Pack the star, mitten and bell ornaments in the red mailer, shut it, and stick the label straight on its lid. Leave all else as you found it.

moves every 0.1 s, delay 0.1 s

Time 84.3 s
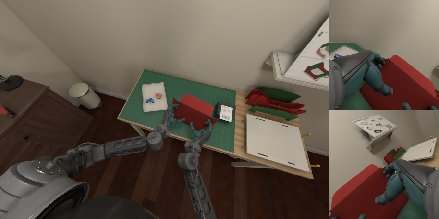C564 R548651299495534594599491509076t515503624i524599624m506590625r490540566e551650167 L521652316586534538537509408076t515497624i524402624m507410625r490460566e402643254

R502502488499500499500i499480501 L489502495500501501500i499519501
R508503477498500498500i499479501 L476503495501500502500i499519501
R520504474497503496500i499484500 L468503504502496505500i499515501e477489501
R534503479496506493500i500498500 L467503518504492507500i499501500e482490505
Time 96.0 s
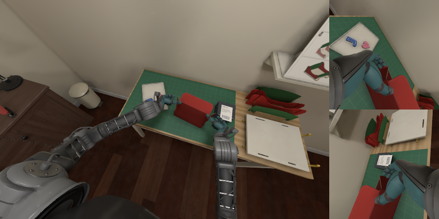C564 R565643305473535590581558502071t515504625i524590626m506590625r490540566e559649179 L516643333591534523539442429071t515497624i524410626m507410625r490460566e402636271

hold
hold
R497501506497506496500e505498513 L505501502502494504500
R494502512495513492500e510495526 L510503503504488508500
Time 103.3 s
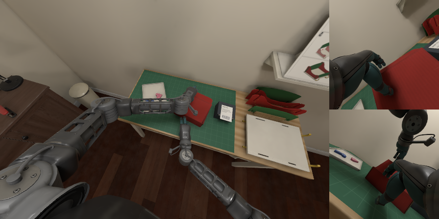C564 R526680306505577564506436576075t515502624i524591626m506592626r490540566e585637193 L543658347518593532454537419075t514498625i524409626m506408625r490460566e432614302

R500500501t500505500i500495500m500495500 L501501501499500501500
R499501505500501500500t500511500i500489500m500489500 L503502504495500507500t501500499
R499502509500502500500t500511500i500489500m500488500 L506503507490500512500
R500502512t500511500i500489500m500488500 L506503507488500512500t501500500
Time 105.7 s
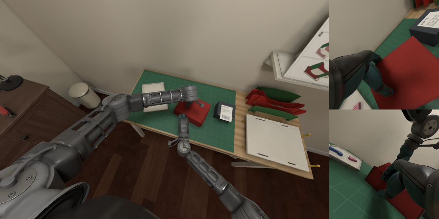C564 R525683317507576565507435576035t515522625i524571625m506572626r490540566e579638200 L542670345489599494450489414075t515499624i524408625m506408625r491460566e448609303

Li499504500
Rm500501500 Lr500500501
Rm500500499 L500501499499500500500m500502500
Li499503501
Rm500499500 L499501499500501500500t500502500i499500501m500499500r500499501
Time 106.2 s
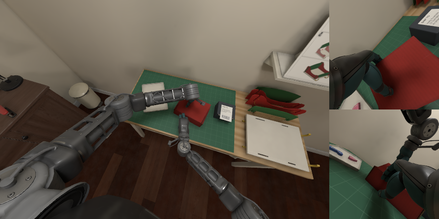C564 R526684317507576564507435576035t515522625i524571625m507573626r490540566e579638201 L543671346487599491450486415075t515499624i524409625m506409625r490460566e450609302

L499502498502502499500i499499501
Rm499499500 L499504497504502498500m500499500
L500505499504501498500i500501500m500499500
R500500498 L501505501504500498500
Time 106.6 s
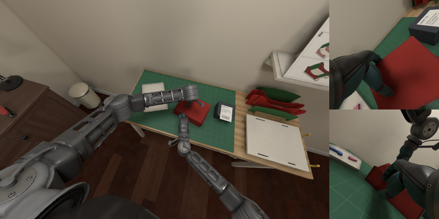C564 R526684317507576564507435576035t515522625i524571625m507572626r490540566e579638201 L543671346488599495448489415080t515501624i523406626m506406625r490460566e448610302

R503495488 L501505502504500498500
R507490478m500499500 L501505501505500497500t501498501
R521485475503502500500e523492478 L500505500506500496500t501497501i501500500
R536483480506504499500e526489476 L500505500505501497500t501496501i501499500
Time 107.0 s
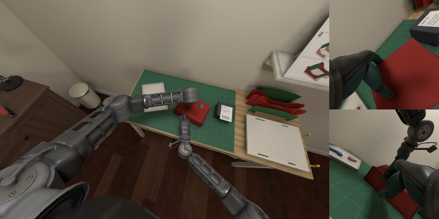C564 R527681312507576564507436576034t515522625i524571625m506572625r490540566e582638197 L544672347491600500448496415083t514504624i523407626m506405625r490460567e447611302

R545482485508504498500e525487476 L501506502504500497500t502496501
R548483488508504498500e523486477 L501506503504500498500t502495501i500499500
R549483490509505498500e521485479 L500505502505500497500
R549483491509505498500 L500504502505500497500t503493501
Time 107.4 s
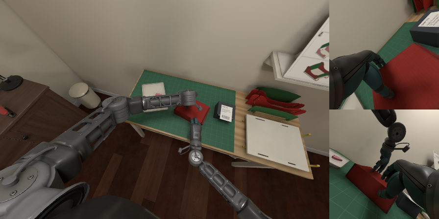C564 R545674306512570571510428569034t515522625i524571625m506571625r490540566e593632187 L544673347495600506447502415084t514505624i524406626m506405625r490460567e446612301

R549484491508505498500 L499505501505500497500t503491502
R549484490508505498500
R549483490509505498500 Lt502490501
R549483490509504498500e516482486 L500504500502499499500
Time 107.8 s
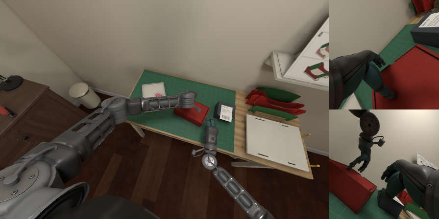C564 R566666302519560578513420559034t515522625i524571625m506571625r490540566e600626178 L544674348498599511447508415084t515505624i524406626m506406625r490460567e444613301

R548484491508504498500e515482488 Lt502489501
R546484491508505498500e512484489 Lt502489501
R538487492507504499500 Lt503489501
R528490494505503499500
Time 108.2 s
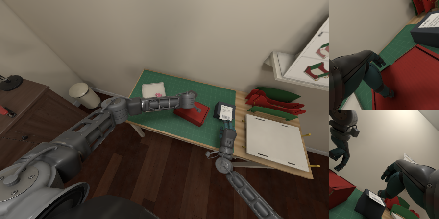C564 R587659298526549583514413547034t515522625i524571625m506571625r490540566e606618172 L544674347498599511448508415082t514502624i524406626m506406625r490460567e444613301

R515495497
R505499499
Lt502492501
hold
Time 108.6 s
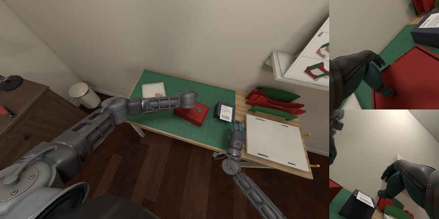C564 R595656297528545584514411543034t515522625i524571625m506571625r490540566e608616170 L545674347498599511448508415078t516499624i524406626m506406625r490460567e444613301

R500502500t500505500i500496500m500495500 L499503501
R501512505 L498493501t501495501
R502524511i500496500 L497481502501502500500t501496501e492490507
R503531516t500507498i500497499m500497499r500500499 L491473509498511502500t499503500
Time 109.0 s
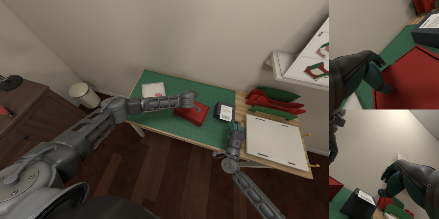C564 R595660299528546584514411543026t515526625i524568625m506567625r490540566e607617172 L544672347498599511447509415073t517494625i524406626m506406625r490460567e444613301

R505532519t500501500i500501500m500499500r500501500 L484474516495520506500t498506499
R506529522i500499500m500501500 L479480518492525508500t498506499
R507522524i500500501 L479484518491527508500t499504499
R507513521t500499500m500501500 L479486518491528508500
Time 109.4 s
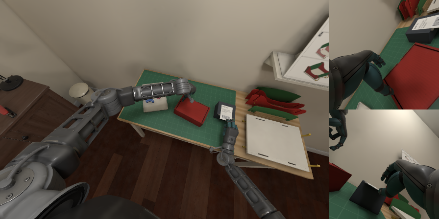C564 R597673307528545585514411543023t515528624i524567625m506566625r490541566e602624181 L537662353491600504425496434078t515499625i524406626m506406625r490460567e437605307

R506506516 L479486518491528508500
R505504512r500499500 L479488517491527508500t500501500
R505502511 L481489515492525508500
R503501508 L485490511494521506500
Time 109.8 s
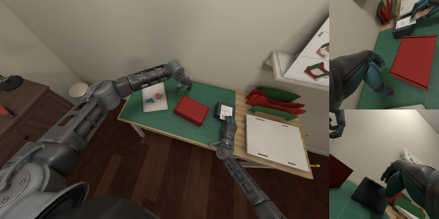C564 R600676314528545584514411543024t515528624i523566626m506567625r490540566e598627188 L528656360481598497406480471080t515501624i524406626m506406625r490460567e437598310

L489493508495515504500
L494497504497508503500
hold
L500500500
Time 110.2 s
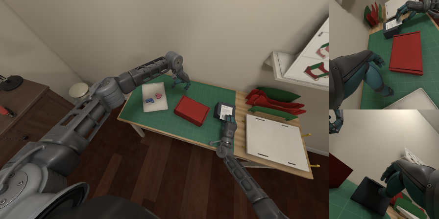C564 R600676315528545584514411543024t515527624i523566626m506567625r490540566e597627190 L523654363475597495404474490081t515501624i524406626m506406625r490460567e443594310

hold
Rt500505500i500494500m500495500
hold
Ri500494499m500495500
Rt500504500i500494499m500495500
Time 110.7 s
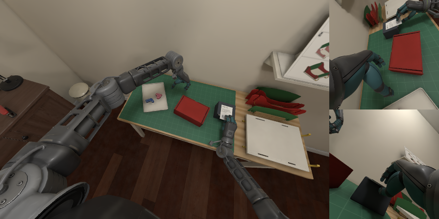C564 R600676315528546584514411543017t515531624i524562626m506563625r490540566e598627190 L523654363475597495404474490080t515501624i524406626m506406625r490460567e443594310

Rt500504500i500494500m500495500
Rt500504500m500495500
Rt500504500i500495500m500495500
Rt500504500i500495500m500495500
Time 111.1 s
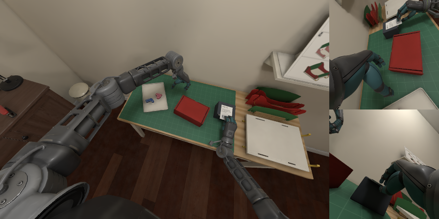C564 R600676315528546584514411543006t515535624i524556626m506557625r490540566e598627190 L523654363475597495404474490080t515501624i524406626m506406625r490460567e443594310

Rt500504500m500495500
Rt500501500i500499500m500499500
R500500500t500503499i499498499m500500499r500501499
Rr500501498
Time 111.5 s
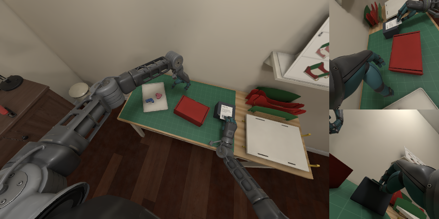C564 R600676315528545584514411543001t515537625i524553626m506553626r490540566e598627190 L523654363475597495404474490080t515501624i524406626m506406625r490460567e443594310

Rr500500497
Rr500500498
Rr500500498
Rm500499500
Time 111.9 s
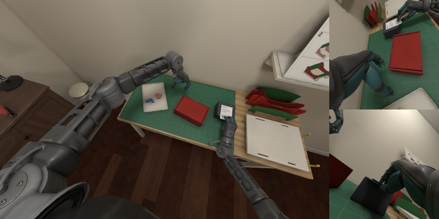C564 R600676315528545584514411543000t515538624i524553626m506554625r490541563e598627190 L523654363475597495404474490080t515501624i524406626m506406625r490460567e443594310

hold
R500499500
R500492501
R500485501
R501481502i500498499
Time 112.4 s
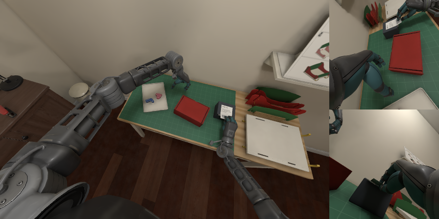C564 R600674316528545584514411543000t515539624i523552626m506553625r490541562e598627189 L523654363475597495404474490080t515501624i524406626m506406625r490460567e443594310

R501480502i500498499m500499499
R501479502m500499500
R500478503
R499474503t500502499e509490496
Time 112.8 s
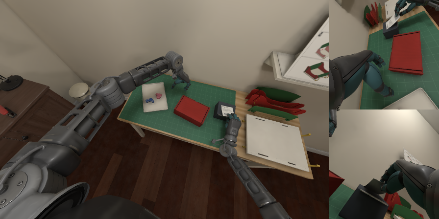C564 R601665316528546584514411543000t515539624i524551625m506553625r490541562e601624187 L523654363475597495404474490080t515501624i524406626m506406625r490460567e443594310

R497469503e510489496
R487469505500502500500i500499500m500499499e505495499
R475474508500503500500
R463484510500504500500
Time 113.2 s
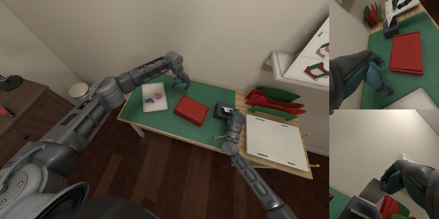C564 R597652318530546584515411543000t515539624i524551625m506553625r490541562e604621186 L524654363475597495404474490080t515501624i524406626m506406625r490460567e443594310

R458494510500505500500
R456500510500505500500
R456501510501505500500
R456501510501505500500e476516521
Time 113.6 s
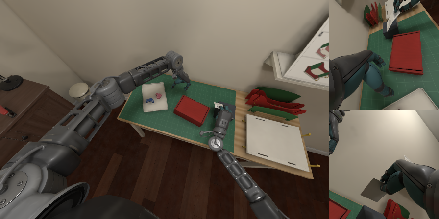C564 R580649322536546582518411542000t515539624i524551625m506553625r490541562e597627191 L523654363474597495404474490080t515501624i524406626m506406625r490460567e443594310

R456501510500505500500
R457500510500504500500
R456501509500504500500
R458501509499505500500
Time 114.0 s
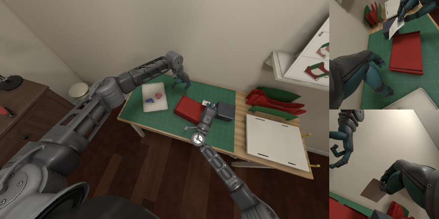C564 R561649326541545579521411540000t515539624i524551625m506553625r490541562e586634200 L523654363474597495404474490080t515501624i524406626m506406625r490460567e443594310

R460500509500505500500
R468500508500504500500e475505518
R476501505e482502514
R488500503500501500500
